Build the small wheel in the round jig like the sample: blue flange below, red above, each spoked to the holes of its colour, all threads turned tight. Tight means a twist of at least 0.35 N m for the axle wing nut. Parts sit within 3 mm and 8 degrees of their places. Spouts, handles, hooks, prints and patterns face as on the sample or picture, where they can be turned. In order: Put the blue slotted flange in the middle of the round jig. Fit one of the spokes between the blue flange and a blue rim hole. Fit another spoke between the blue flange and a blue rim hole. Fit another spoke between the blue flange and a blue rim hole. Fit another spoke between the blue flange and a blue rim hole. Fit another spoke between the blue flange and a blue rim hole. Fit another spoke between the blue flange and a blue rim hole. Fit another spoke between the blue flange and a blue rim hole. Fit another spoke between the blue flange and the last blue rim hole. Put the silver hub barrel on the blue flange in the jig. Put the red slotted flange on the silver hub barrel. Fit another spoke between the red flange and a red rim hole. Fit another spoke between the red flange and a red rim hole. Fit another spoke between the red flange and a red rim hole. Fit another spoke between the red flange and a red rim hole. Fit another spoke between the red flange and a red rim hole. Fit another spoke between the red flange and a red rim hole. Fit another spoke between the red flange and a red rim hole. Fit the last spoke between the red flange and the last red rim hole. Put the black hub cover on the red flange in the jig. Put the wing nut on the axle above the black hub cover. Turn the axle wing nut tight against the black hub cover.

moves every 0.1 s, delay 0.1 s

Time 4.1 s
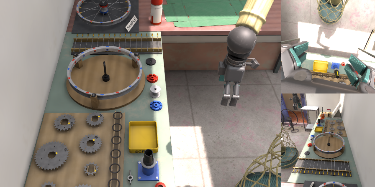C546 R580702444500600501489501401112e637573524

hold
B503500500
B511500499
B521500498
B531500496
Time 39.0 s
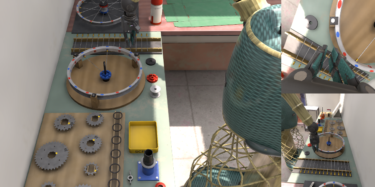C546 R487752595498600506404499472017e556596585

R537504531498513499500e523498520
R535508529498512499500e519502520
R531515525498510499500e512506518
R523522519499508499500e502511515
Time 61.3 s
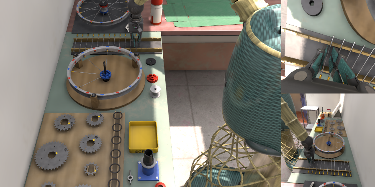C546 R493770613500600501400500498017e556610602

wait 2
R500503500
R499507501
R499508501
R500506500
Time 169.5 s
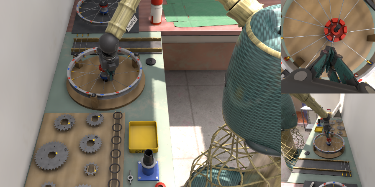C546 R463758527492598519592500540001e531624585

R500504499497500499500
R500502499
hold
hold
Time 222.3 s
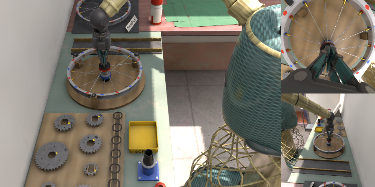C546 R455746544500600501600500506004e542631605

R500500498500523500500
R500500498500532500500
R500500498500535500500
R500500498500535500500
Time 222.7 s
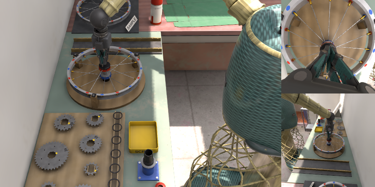C546 R455746544500600501593500464004e542626601

R500501498500535500500
R500501498500535500500
R500501498500535500500
R500501498500535500500
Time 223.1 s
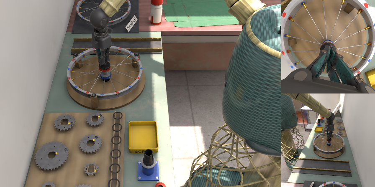C546 R455746544500600501563501422004e541619594

R500501498499535500500
R500500498500535500500
R500501498500535500500
R500501498500535500500
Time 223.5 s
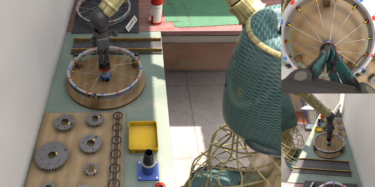C546 R455746544500600501515501401004e540612586

R500501498500535500500
R500501498500535500500
R500501498500535500500
R500501498500535500500
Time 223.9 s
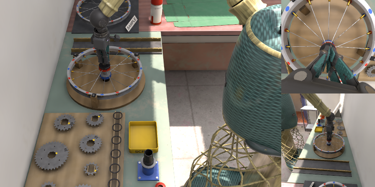C546 R455746544500600501463501407004e538606575

R500501498500535500500
R500500498500533500500
R500500498500520500500
R500500498500507500500
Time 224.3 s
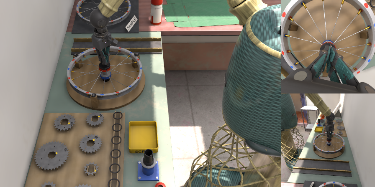C546 R455746544500600501428500431004e537602566

hold
hold
R500500499
hold
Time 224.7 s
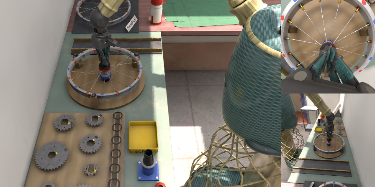C546 R455746544500600501427500432004e537602565

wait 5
R500500500
R500500500500500500510
hold
hold
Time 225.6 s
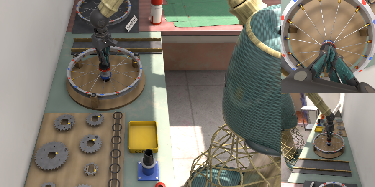C546 R455746544500600501427500432017e537602566

hold
R500499499
R500496499
R500493498500500500496
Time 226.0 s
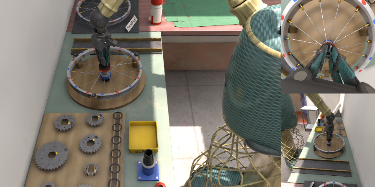C546 R455745543500600501427500432016e537601565

R497491496
R494491494500500500493
R490495491
R488501489500500500495
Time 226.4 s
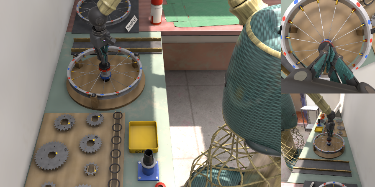C546 R454742542500600501427500432004e538600565

R490507490
R493509494
R497507497
R500504499
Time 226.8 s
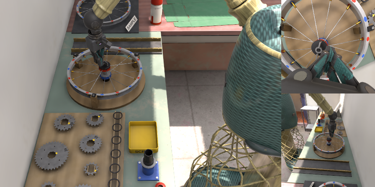C546 R450745538500600501427500432000e534604561

R500502500
hold
hold
hold
hold
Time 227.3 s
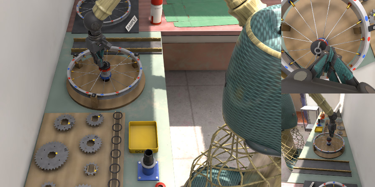C546 R449746538500600501427500432000e533604561

R495498506500497501500
R490498514500493501500
R491499522500491500500e501510521
R495500526500490500500e503510524
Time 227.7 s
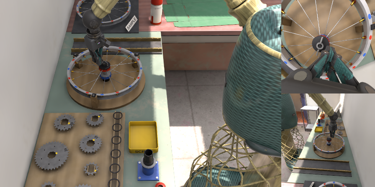C546 R446745544499600501433500426000e534606566

R504501524500489500500e507505523
R513500518501488500500e511500520
R522499510501488500500
R528499502500488500500
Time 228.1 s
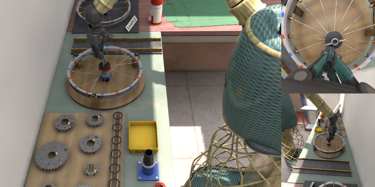C546 R451745552499600501447500415000e538607576

R530499494500488500500
R531500487500488500500
R526500480500489500500
R518499476500489499500
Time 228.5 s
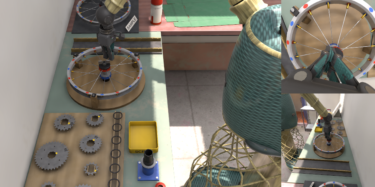C546 R464745547499600501463500407000e544601576

R506500476500489499500e497500496
R497500477500488500500e493505497
R486500480500488500500
R477500484500488500500
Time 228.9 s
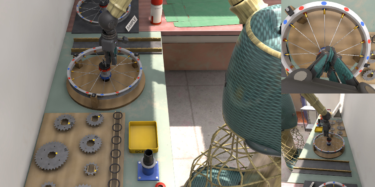C546 R463745538499600501480501402000e541603574

R470500492500488500500
R466500500500488500500
R468501508500488500500
R474501514499488500500e492521515
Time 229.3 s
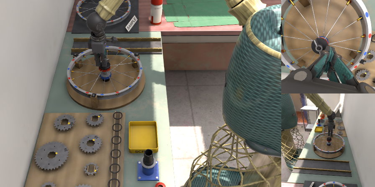C546 R451745536500600501496501400000e536608574

R483500519500489501500e498517519
R493499522500489501500
R504500523500488501500
R514500522500488500500
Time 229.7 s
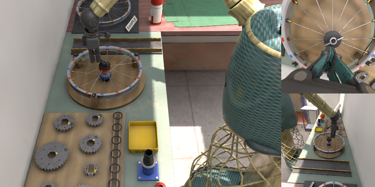C546 R446746546500600500516500401000e536616584

R524500517500488500500
R530500512500489500500
R533499505500489500500e520492516
R531499497500488500500e517492512
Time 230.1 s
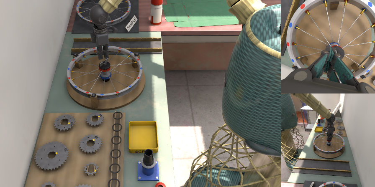C546 R458746552499600500533500405000e544613592

R524500489501488500500e510494506
R517500482501488499500e503496500
R507500477500489499500
R497499474500489500500
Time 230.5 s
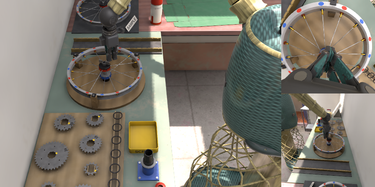C546 R465746545499600501549501413000e546611593

R486500473500488500500
R478500476500488499500
R472501482500488499500
R470501489499488500500e483518496
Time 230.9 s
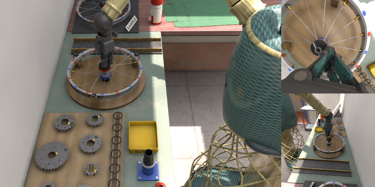C546 R457746535500600501564501423000e538615586

R473500499499489501500e488518502
R478500508500489501500e493516506
R484500517500488501500
R492500523500488500500
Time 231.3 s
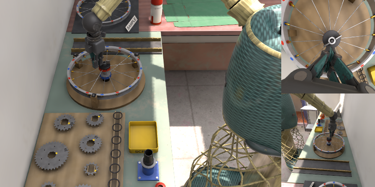C546 R447746538500600501577500436000e535622589

R502500528500489500500
R511500530500489501500
R519500528500488501500
R524500521500488500500e521501525
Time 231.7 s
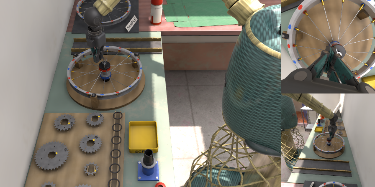C546 R449746549500600500586500448000e539624596

R525499511500489500500e519499520
R524499502501489500500e515497513
R521500491501488499500
R518500481500488499500
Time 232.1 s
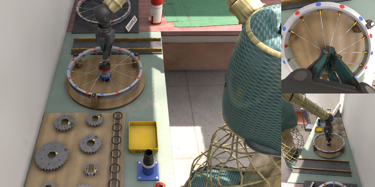C546 R460746553499600501593501464000e547623605

R510499473500488500500
R502499468500489500500
R494500467500489499500
R488500469500488499500e482507486
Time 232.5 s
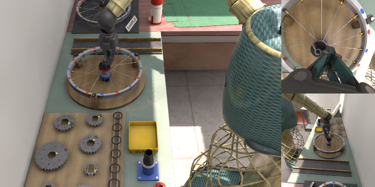C546 R463746540500600501599500483000e543622599

R482500477500488500500
R479501487499488500500
R477500498499488500500
R478500508500489501500
